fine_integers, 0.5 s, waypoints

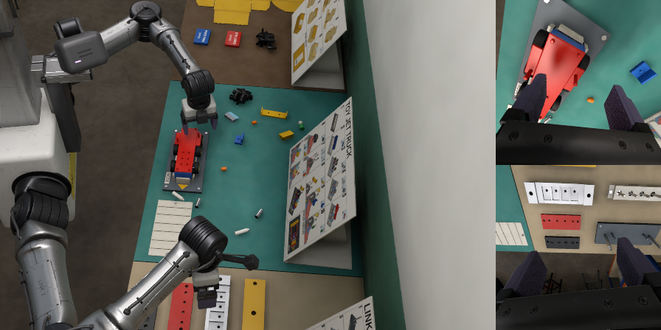R 391 -429 1075, 0 0 -100, 0 -100 0, 94. L 447 190 909, 0 0 -100, 99 12 0, 78. Base. Camera 333 -1005 2194, 14 62 -78, 99 -16 5
39057,-42873,107480,31405,17,14,9400,44696,18956,90896,20802,23538,-45,7829,0,0,0

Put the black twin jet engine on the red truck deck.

39064,-42896,107476,31400,16,13,9400,56838,34140,89913,12558,28760,5,7829,-6,-1,1
